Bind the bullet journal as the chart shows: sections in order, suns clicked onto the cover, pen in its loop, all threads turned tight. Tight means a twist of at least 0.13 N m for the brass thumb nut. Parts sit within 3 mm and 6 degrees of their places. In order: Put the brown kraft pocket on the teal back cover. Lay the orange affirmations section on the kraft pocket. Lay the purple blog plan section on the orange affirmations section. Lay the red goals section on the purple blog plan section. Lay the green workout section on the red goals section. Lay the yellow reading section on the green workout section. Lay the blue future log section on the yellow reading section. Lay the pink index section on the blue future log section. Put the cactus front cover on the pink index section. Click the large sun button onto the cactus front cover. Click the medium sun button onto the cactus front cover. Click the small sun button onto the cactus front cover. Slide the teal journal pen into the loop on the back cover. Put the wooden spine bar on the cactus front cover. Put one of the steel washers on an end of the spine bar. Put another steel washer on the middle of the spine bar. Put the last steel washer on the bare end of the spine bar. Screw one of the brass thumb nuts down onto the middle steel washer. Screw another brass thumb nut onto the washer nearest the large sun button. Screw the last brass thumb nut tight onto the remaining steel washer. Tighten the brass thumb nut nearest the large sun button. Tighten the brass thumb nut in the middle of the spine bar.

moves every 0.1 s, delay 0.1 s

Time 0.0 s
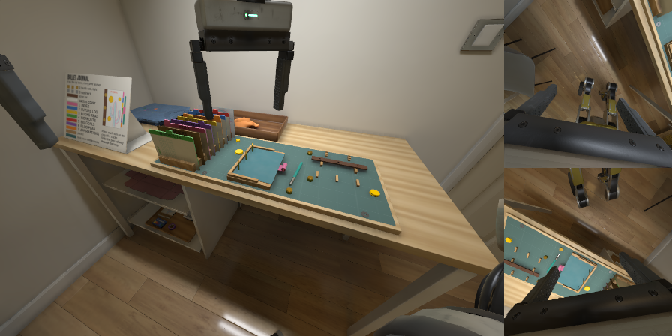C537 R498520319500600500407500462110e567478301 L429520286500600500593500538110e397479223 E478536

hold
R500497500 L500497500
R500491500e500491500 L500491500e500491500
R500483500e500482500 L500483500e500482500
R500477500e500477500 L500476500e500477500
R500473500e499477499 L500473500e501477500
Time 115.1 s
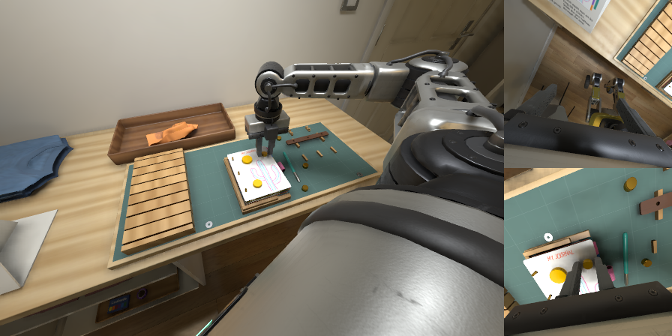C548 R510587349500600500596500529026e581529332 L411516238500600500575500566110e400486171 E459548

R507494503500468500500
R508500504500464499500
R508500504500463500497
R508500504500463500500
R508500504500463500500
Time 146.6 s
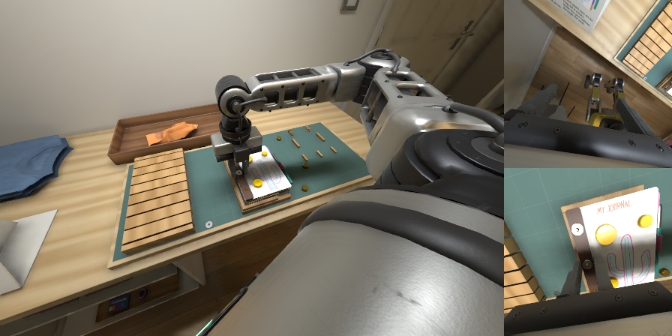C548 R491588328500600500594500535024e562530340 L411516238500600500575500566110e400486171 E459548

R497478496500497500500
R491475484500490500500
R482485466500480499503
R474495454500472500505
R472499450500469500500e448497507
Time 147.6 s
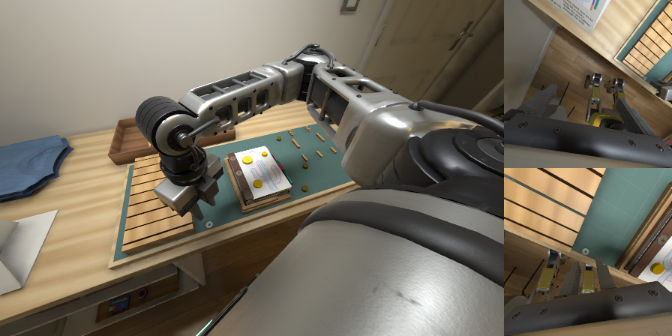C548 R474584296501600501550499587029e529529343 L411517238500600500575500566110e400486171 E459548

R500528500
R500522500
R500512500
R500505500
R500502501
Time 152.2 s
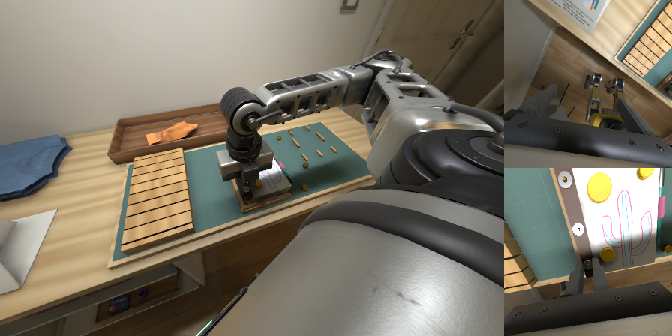C548 R497587314500600500594500535016e564530340 L411516238500600500575500566110e400486171 E459548

R500500500500500500507
hold
hold
R502492501500498500500
R506477504500493500500
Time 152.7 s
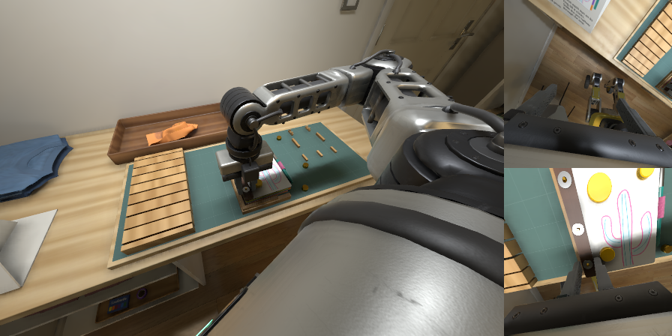C548 R497587314500600500594500535023e564530340 L411516238500600500575500566110e400486171 E459548

R517475510500483500503
R532487519500468500500
R542497525500458500503
R544500525500456500500
R542500523500455500500
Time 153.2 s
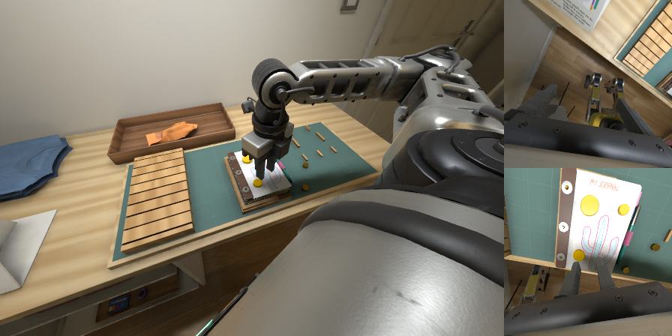C548 R511579322500600500565500576028e580527332 L411516238500600500575500566110e400486171 E459548

R539500518500453500500
R536500511500452500500
R531500502499450501500
R526500493498449501500e521500473
R522500488498450501500e517502476
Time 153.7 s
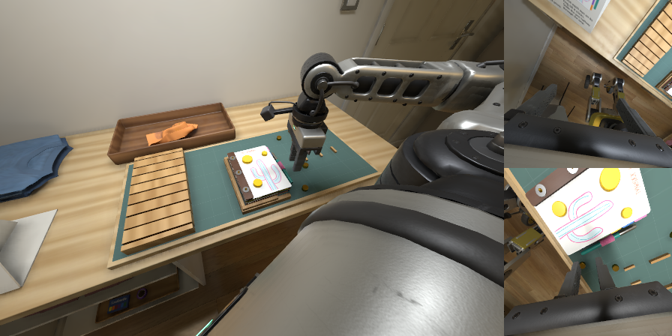C548 R530579328499600498482502598028e600526314 L411516238500600500575500566110e400486171 E459548

R520502487497452501500e515502478
R516510490498462501500e510500482
R512520494499474501500
R506527497499486500500
R502528498
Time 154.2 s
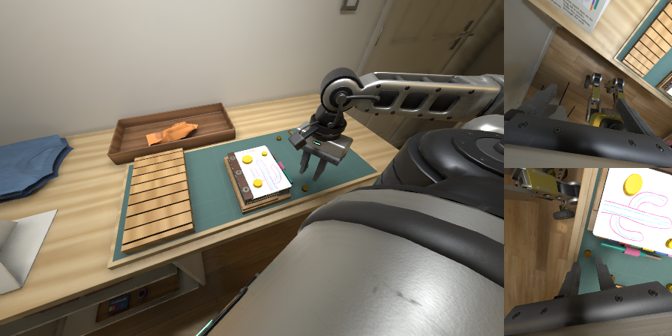C548 R539585323500600494424504565028e607526303 L411516238500600500575500566110e400486171 E459548

R500520499
R500510500
R500503500
R500501500
hold
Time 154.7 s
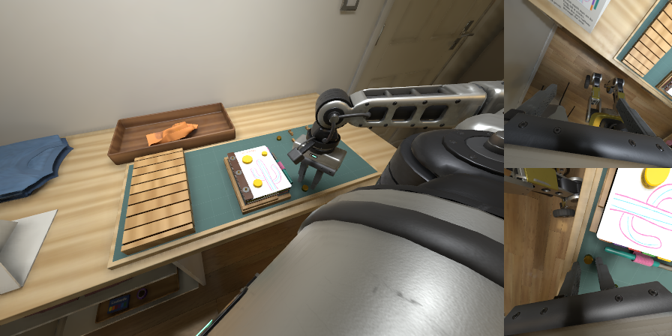C548 R539593323500600494423504564028e607525304 L411516238500600500575500566110e400486171 E459548

hold
R500506500503500500500
R500513499505500500500
R500515499504500500500
R500513500
R500508500
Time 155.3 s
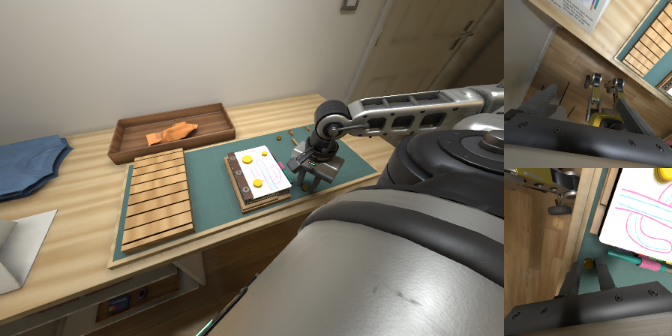C548 R539598323500600499423501564028e606525304 L411516238500600500575500566110e400486171 E459548

hold
hold
R500499500500500500472
hold
hold
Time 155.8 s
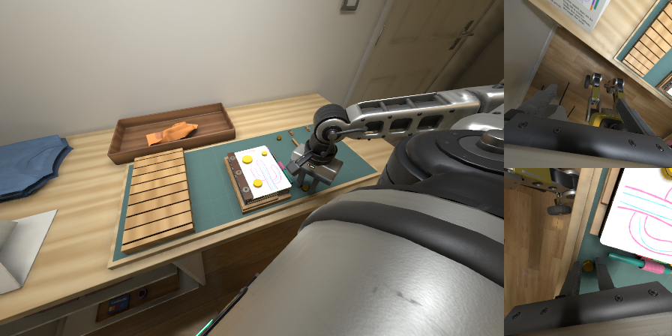C548 R539599322500600499423501564026e606525304 L411516238500600500575500566110e400486171 E459548

hold
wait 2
R500483506
R499465511500499500500e503504495
R498454509500497500500e501506495
R496453505500492500500e499506503
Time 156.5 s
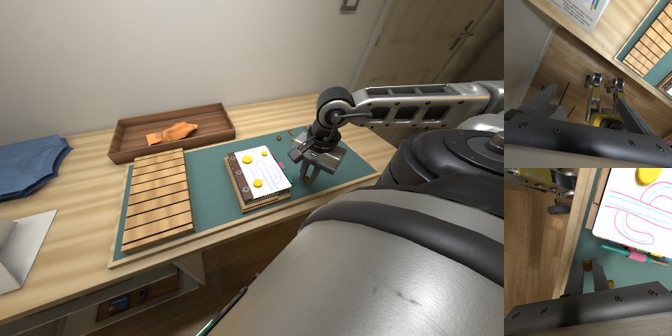C548 R539589325500600499423500563016e607525303 L411516238500600500575500566110e400486171 E459548

R490469502500478500500
R484489502500463500500
R481499507500455500500
R479500513500454500500
R476500513501454500500
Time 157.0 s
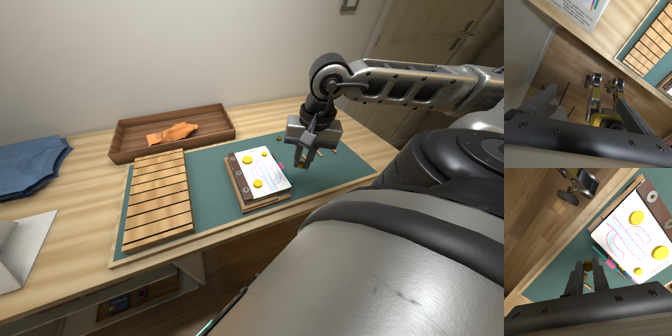C548 R532579328500600499401500512016e603527310 L411517238500600500575500566110e400486171 E459548

R473500511501453501500
R467499506500453501500
R461500501500453500500
R456500497501453500500
R453500494500453500500e454500532 Le500501500
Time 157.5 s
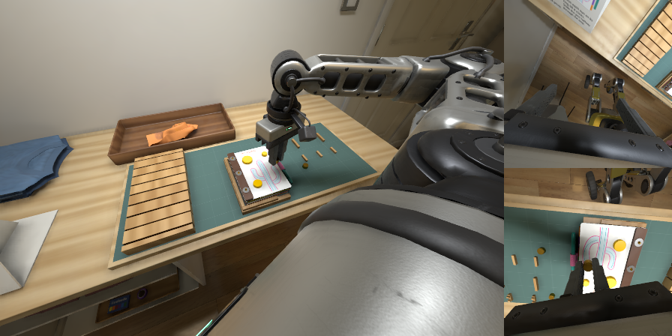C548 R517579332500600500422500438016e588527326 L411517238500600500575500566110e399486171 E459548

R453500493500455500500e452498528
R456501494500459501500
R467508495500469501500
R479514496500479501500
R490512498500490500500
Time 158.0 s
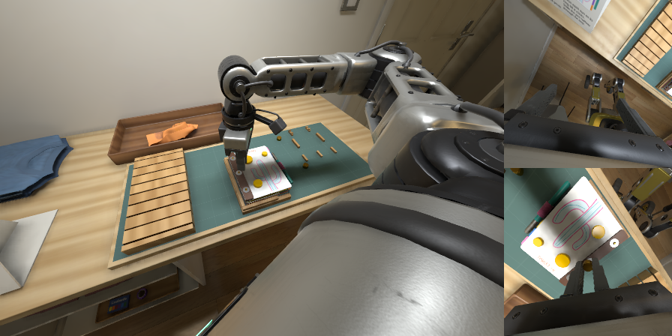C548 R493581328500600500490500400016e565527340 L411516238500600500575500566110e400486171 E459548

R497507500500497500500
R500503500
hold
R500501500
hold
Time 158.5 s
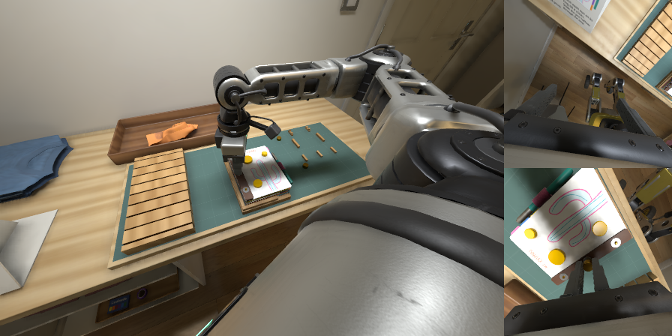C548 R491584328500600500496500400016e562529341 L411516238500600500575500566110e400486171 E459548

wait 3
R501501500
R501503500
R501504500
R500504500
R500504500
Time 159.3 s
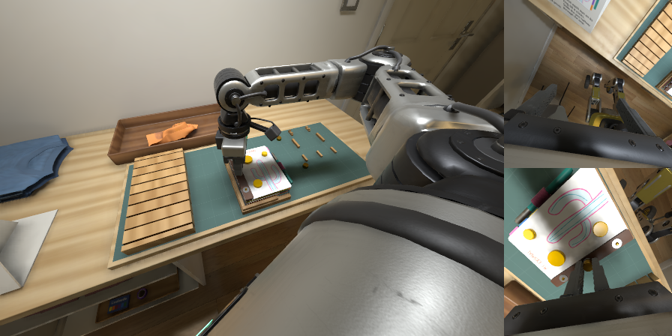C548 R491585328500600500496500400016e562529340 L411516238500600500575500566110e400486171 E459548

R500504500500504500500
R500502500500524500500
R500501500500547500500
R500501499500558500500
R500501499500559500500e499499500
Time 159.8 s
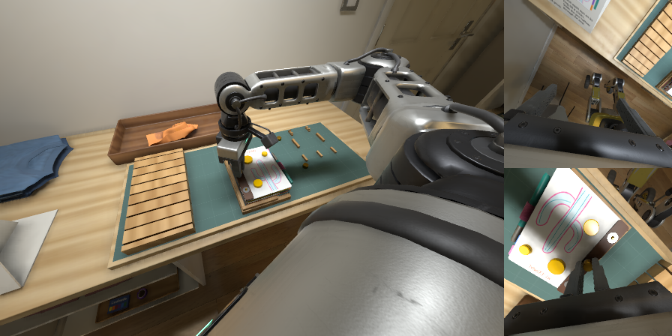C548 R491587328500600500472500404016e562530340 L411516238500600500575500566110e400486171 E459548

R500501499500559500500
R500501499500560500500
R499501500500560500500
R499500500500560500500
R499500500500560500500e498499500
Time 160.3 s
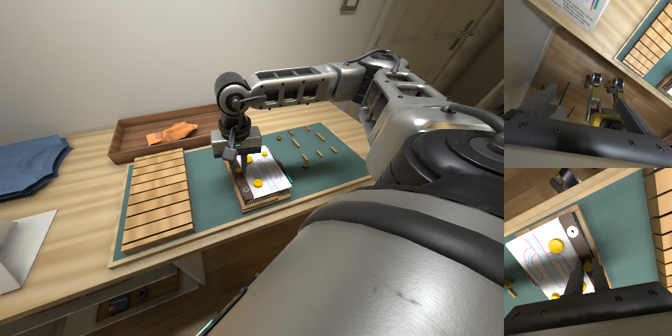C548 R491586328500600500402500482016e562530340 L411516238500600500575500566110e400486171 E459548

R499501500500560500500
R499501500499560500500
R500500500499560500500
R500500500500560500500e499500500
R500501500500560500500
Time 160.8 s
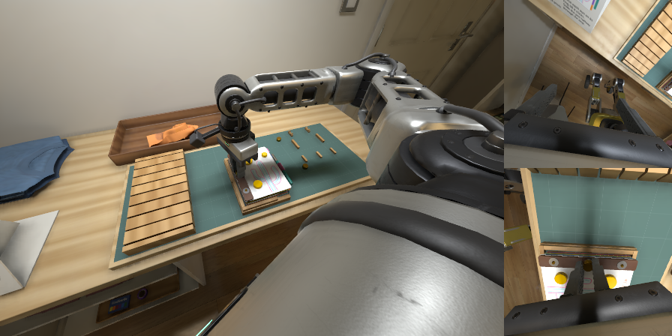C548 R491588328500600500440500580016e562532340 L411517238500600500575500566110e399487171 E459548

R500501500500560500500
R500501500500560500500e499500500
R500501500500560500500
R500500500500560500500
R500500500499559500500
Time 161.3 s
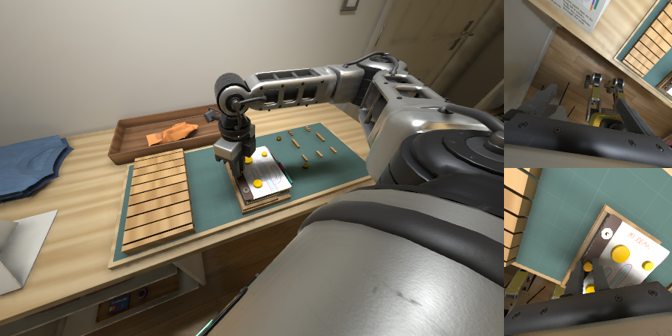C548 R491587328500600500555500583016e562531340 L411517238500600500575500566110e399486171 E459548

R500501500499559500500e499499500
R500501500500560500500
R500500500500560500500
R500500500500560500500
R500501500500560500500
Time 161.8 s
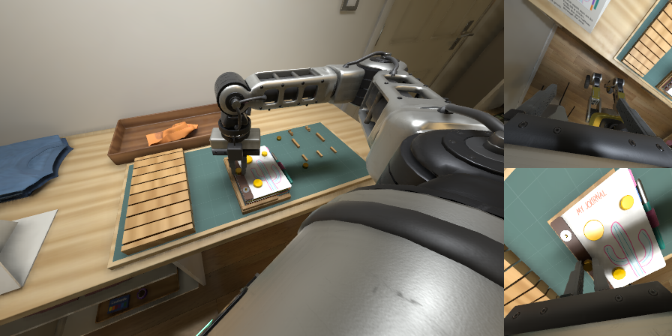C548 R491587328500600500600500499016e562531340 L411516238500600500575500566110e400486171 E459548

R500500500500560500500e499499500
R500500500500556500500
R500500500500535500500
R500500500500513500500
hold
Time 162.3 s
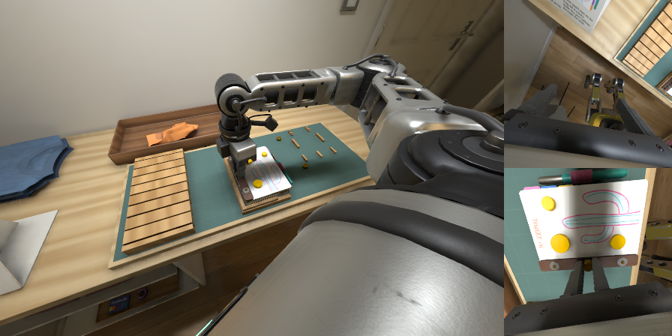C548 R491587328500600501550500413016e562532340 L411517238500600500575500566110e399486171 E459548

hold
R500500500500500500510
R500500500500500500507
R500500500500496500500
R500500500500475500500
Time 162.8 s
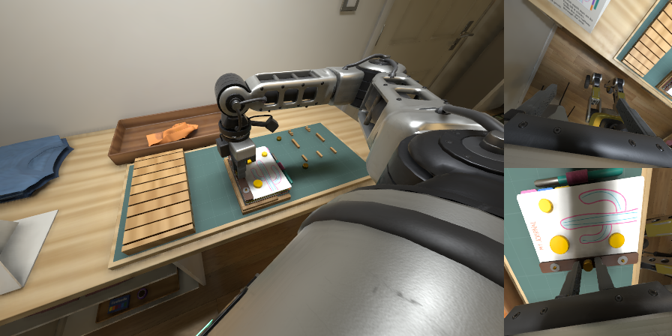C548 R491587328500600501545500411025e562532340 L411517238500600500575500566110e399486171 E459548

R499500500500453500500
R499500500500442500500e500496501
R500500500500440500500
R500499500500440500500
R500499499500439500500
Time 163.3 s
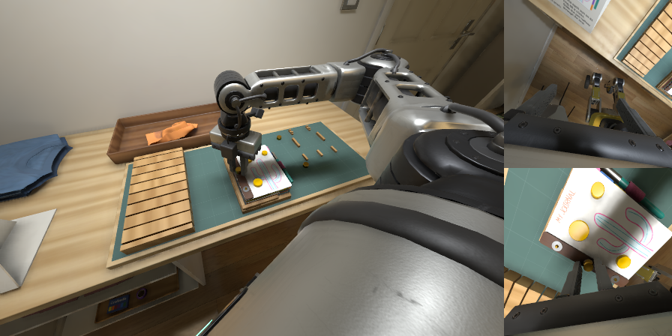C548 R491586328500600500596500470023e562530340 L411515238500600500575500566110e400486171 E459548

R500501500500439500500
R500501500500440500500
R500500500500440500500e500497500
R500500500500439501500
R500500500500439501500
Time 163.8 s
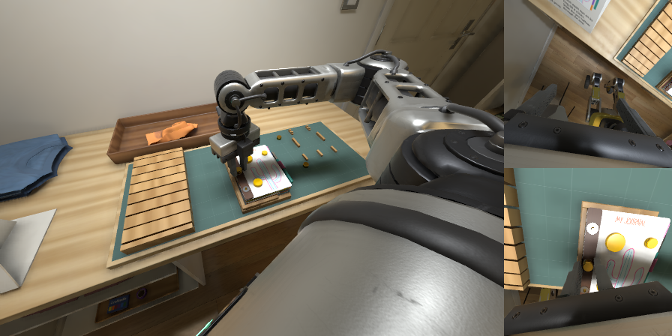C548 R491586328500600500576500565023e562530340 L411515238500600500575500566110e400486171 E459548

R501500500500440500500
R500500500500440500500
R500500500500440500500e498498500
R500500500500439500500
R500500500500439500500
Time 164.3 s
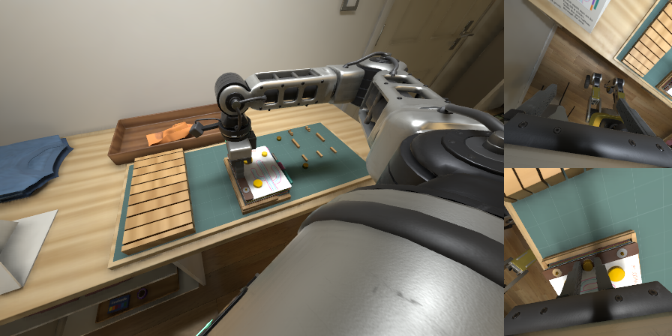C548 R491587328500600499474500597023e562531340 L411517238500600500575500566110e399486171 E459548

R500500500500440500500
R500500500500440501500e499497500
R500500500500440501500
R500500500500440500500
R500500500500439500500
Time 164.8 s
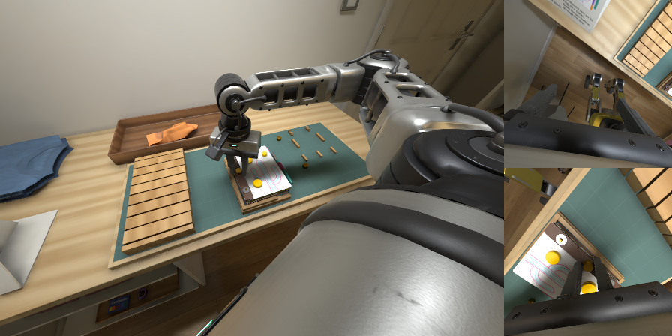C548 R491587328500600500400500508023e562530340 L411517238500600500575500566110e399486171 E459548

R500500500500439500500
R500500500500440500500e500496501
R500500500500444500500
R500499500500464500500
hold
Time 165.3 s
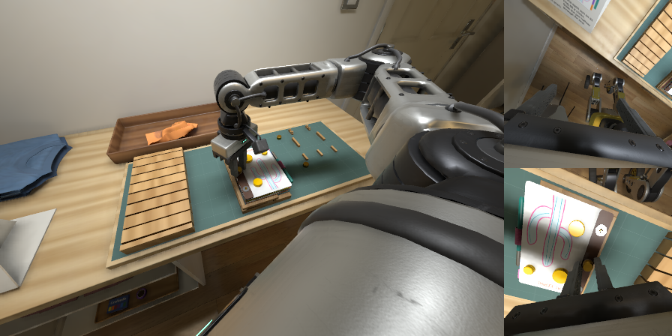C548 R491586328500600500440500420023e562528341 L411515238500600500575500566110e400486171 E459548

R500501500500498500500
hold
R500500500
R500500500500500500477
hold
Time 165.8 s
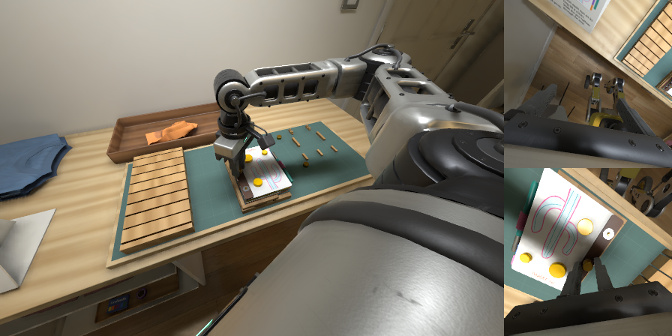C548 R491585328500600500458500409023e562528341 L411515238500600500575500566110e400486171 E459548

R500500500
hold
R500500500500505500500
R500500500500525500500
R500500500500547500500
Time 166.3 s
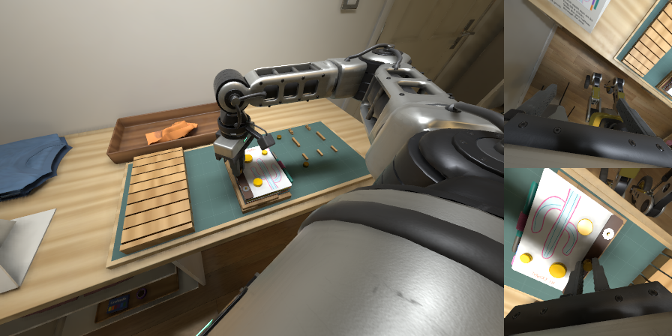C548 R491585328500600500456500410017e562528341 L411515238500600500575500566110e400486171 E459548

R500500500500558500500
R500500500500560500500
R500500500500561500500e500498500
R500500500500561500500
R500500500500560500500
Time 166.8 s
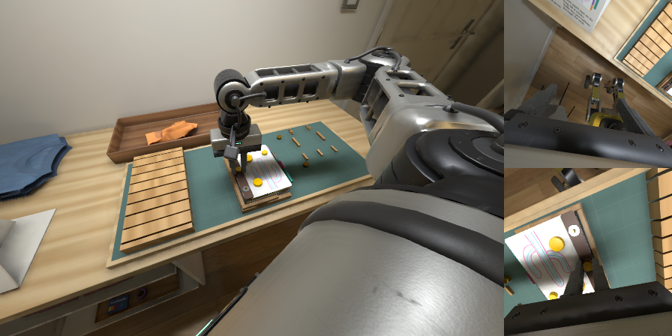C548 R491585328500600500401500489017e562529341 L411515238500600500575500566110e400486171 E459548

R500500500500560500500
R500500500500561500500
R500500500499561500500e500498500
R500500500499560500500
R500500500500560500500
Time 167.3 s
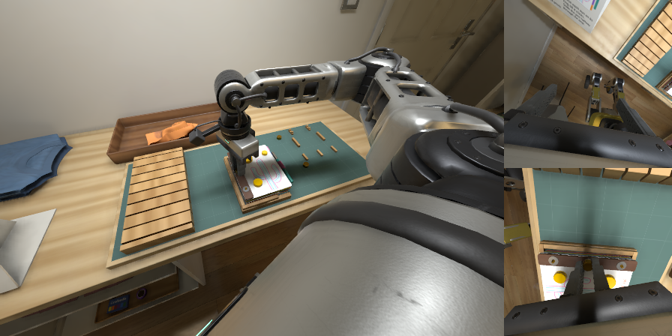C548 R491585328500600500447500585017e562529340 L411515238500600500575500566110e400486171 E459548

R500500500500561500500
R500500500500561500500
R500500500499561500500e501498500
R500500500499560500500
R500500500500560500500
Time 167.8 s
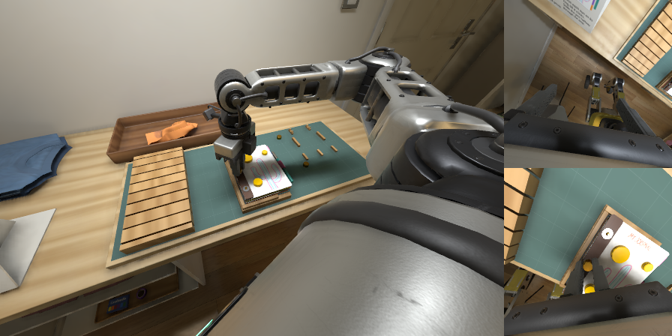C548 R491585328499600500553500585017e563529340 L411515238500600500575500566110e400486171 E459548

R500500500500561500500
R500500500500561500500
R500500500499560500500
R500500500499560500500e499499500
R500500500500561500500
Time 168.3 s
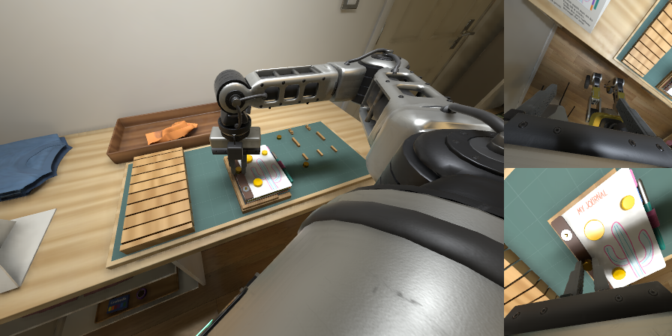C548 R491585328500600501600500500017e562530340 L411515238500600500575500566110e400486171 E459548

R500500500500561500500
R500500500500557500500
R500500500500536500500
hold
hold
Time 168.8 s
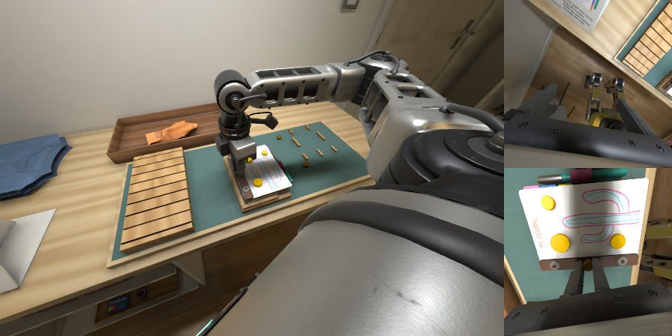C548 R491586328500600501547501412017e562531340 L411515238500600500575500566110e400486171 E459548

hold
R500500500500500500510
R500500500500500500506
hold
hold
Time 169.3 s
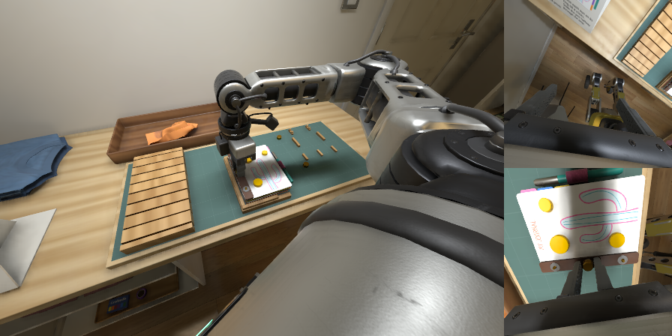C548 R491586328500600501545501411023e562531340 L411515238500600500575500566110e400486171 E459548

R500500500500487500500e499497500
R500500500500463500500
R500500500500446500500
R500500500500440500500
R500500500500440500500e499498500
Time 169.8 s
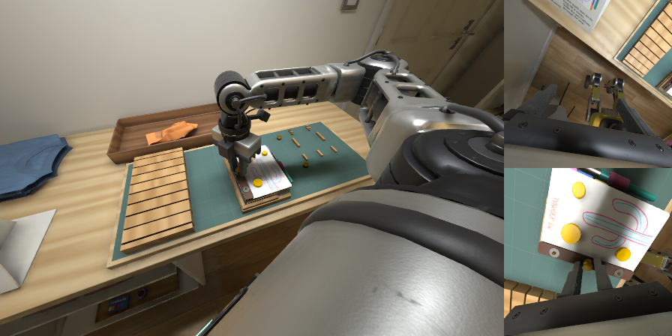C548 R491586328500600500581500441023e562531340 L411516238500600500575500566110e400486171 E459548

R500500500500440500500
R500500500500439500500
R500500500500439500500
R500500500500440500500e500496501
R500500500500440500500
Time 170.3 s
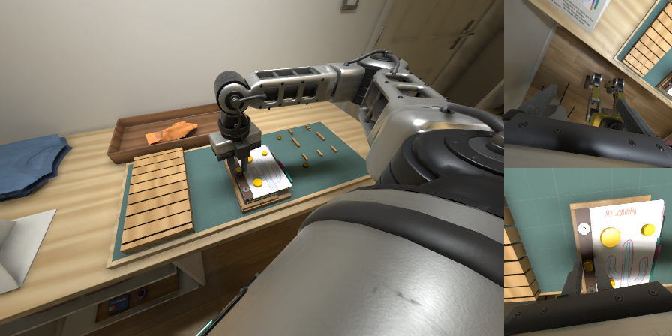C548 R491586328500600500583500556023e562530340 L411515238500600500575500566110e400486171 E459548

R500499500500439501500
R500500500500439501500
R500501500500440500500
R500500500500440500500e500498500
R500500500500440500500
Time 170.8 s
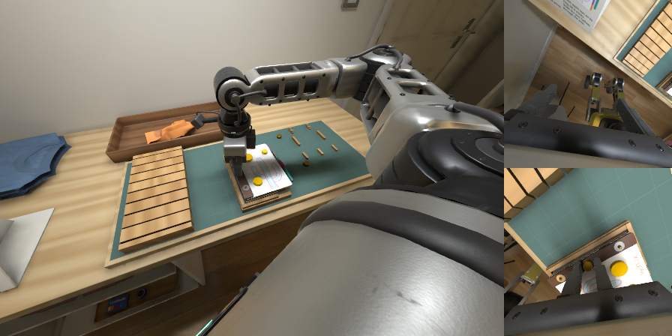C548 R491585328500600500485500599023e562529341 L411514238500600500575500566110e400485172 E459548

R500500500500440500500
R500500500500439500500
R500500500500439501500
R501500500500440501500e502496500
R500500500500440500500
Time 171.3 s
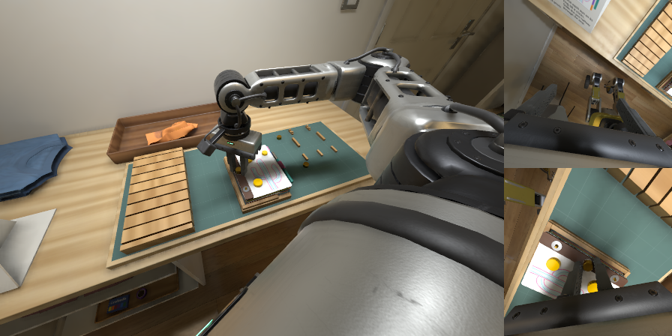C548 R491586328500600500404500529023e562530341 L411515238500600500575500566110e400486171 E459548

R500499500500439500500
R500500500500439500500
R500500500500440500500
R500500500500440500500e499499500
R500500500500453500500
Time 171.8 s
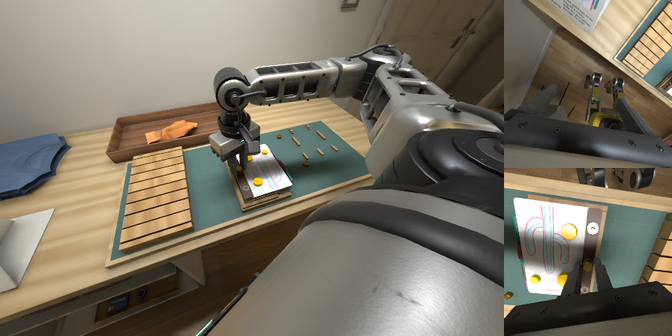C548 R491585328500600500432500427023e562528341 L411514238500600500575500566110e400485172 E459548

R500500500500477500500
R500501500500494500500
hold
R500500500
R500500500500500500477
hold
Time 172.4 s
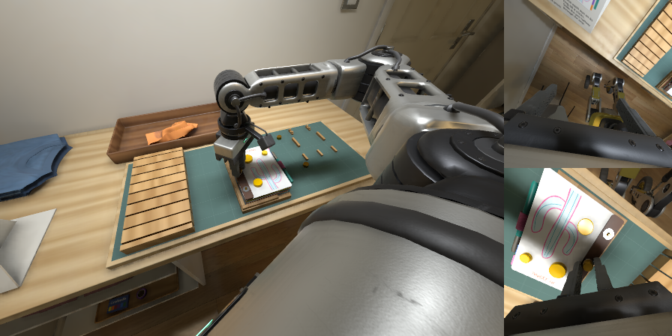C548 R491586328500600500458500409023e562529341 L411515238500600500575500566110e400486171 E459548

hold
hold
R500500500500514500500
R500500500500537500500
R500500500500554500500e500498500
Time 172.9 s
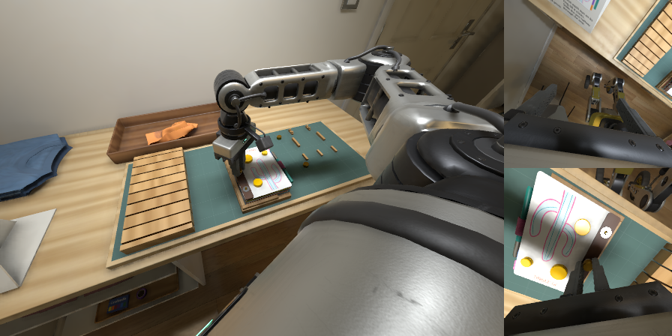C548 R491586328500600500445500416017e562529341 L411515238500600500575500566110e400486171 E459548

R500500500500560500500
R500500500500561500500
R500500500500561500500
R500500500500560500500
R500500500500560500500e499499500
